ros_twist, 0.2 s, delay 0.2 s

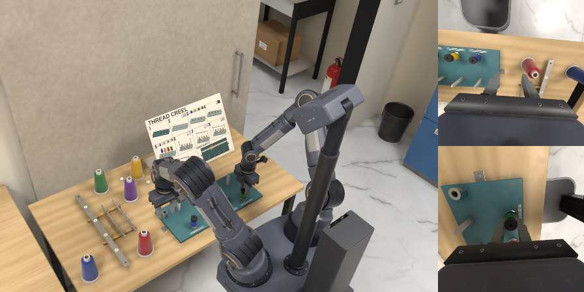R 403 -139 69, 0 0 -100, -100 0 0, 26. L 398 269 195, 0 1 -100, 1 100 1, 47. Base. Camera -525 847 1436, 58 -51 -64, -62 -78 7

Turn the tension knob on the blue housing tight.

right_twist: {linear: {x: 0.002, y: -0.002, z: -0.001}, angular: {x: 0.00, y: 0.00, z: 0.00}}
right_gripper: {position: 0.012}
left_twist: {linear: {x: 0.002, y: -0.102, z: -0.024}, angular: {x: -0.01, y: 0.01, z: 1.11}}
left_gripper: {position: 0.047}
cmd_vel: {linear: {x: 0.000, y: 0.000}, angular: {z: 0.00}}
